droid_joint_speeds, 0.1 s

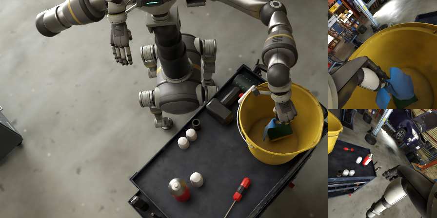R joints 120 31 -69 110 -91 108 -102, 429 -50 1425, 0 0 -100, 100 0 0, 81, tips 13 -10 103, 18 89 104, 3 90 105, -11 90 102, -24 88 86. L joints 90 57 -73 69 69 -77 30, 637 447 1210, -9 -5 -99, -94 -34 10, 0, tips 12 -33 104, 19 -40 105, 3 -38 105, -10 -38 102, -23 -40 92. Torso joints 336. Camera 1120 253 2461, -40 -16 -90, 0 99 -17

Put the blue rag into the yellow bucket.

[0.01, 0.00, 0.00, 0.01, 0.01, 0.01, 0.01, 0.00, 0.000, 0.000, 0.000, 0.000, 0.000, 0.000, 0.000, 0.000, 0.000, 0.000, 0.000, 0.000, 0.000, 0.000, 0.000, -0.41, 0.15, 0.00, 0.16, -0.05, 0.38, 0.16, 1.00, 0.000, 0.000, 0.000, 0.000, 0.000, 0.000, 0.000, 0.000, 0.000, 0.000, 0.000, 0.000, 0.000, 0.000, 0.000, 0.000]
